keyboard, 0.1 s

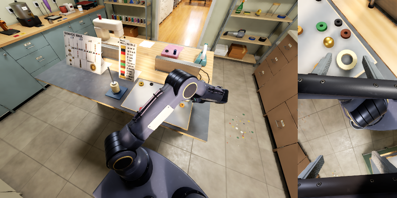R 347 303 -66, 0 100 0, -82 0 57, 110. L 287 590 501, -36 71 61, 86 0 51, 69. Camera 653, 0 78 62, 100 0 0

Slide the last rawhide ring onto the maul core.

L> a3 f8 w4
